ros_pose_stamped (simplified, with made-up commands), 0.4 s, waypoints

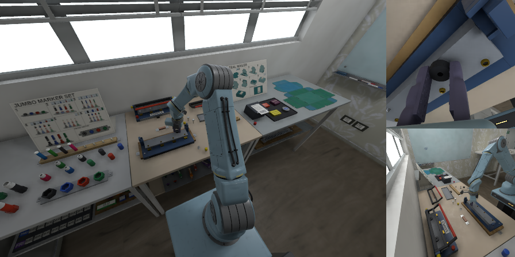R 572 11 63, 0 1 -100, -56 -83 -1, 23. Head -23 46. Camera 14 153 669, 64 -28 -72, -40 -92 0
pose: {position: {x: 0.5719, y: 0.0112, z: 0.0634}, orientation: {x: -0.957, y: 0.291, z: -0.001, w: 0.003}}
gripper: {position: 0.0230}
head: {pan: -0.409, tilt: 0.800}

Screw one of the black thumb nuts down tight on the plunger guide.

pose: {position: {x: 0.5678, y: 0.0176, z: 0.0633}, orientation: {x: -0.780, y: 0.625, z: -0.002, w: 0.003}}
gripper: {position: 0.0141}
head: {pan: -0.408, tilt: 0.800}
